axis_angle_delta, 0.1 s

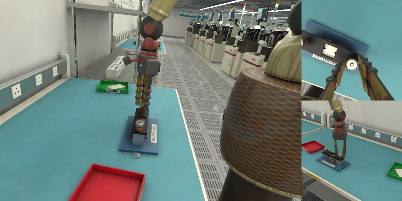R 505 110 951, 0 0 -100, 74 -67 0, 37. Camera 228 767 1257, 33 -86 -38, -91 -39 11

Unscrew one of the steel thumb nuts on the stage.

position: 0.0 0.1 0.0; rotation: 0.00 0.00 -1.00 20.5; gripper: 1.4
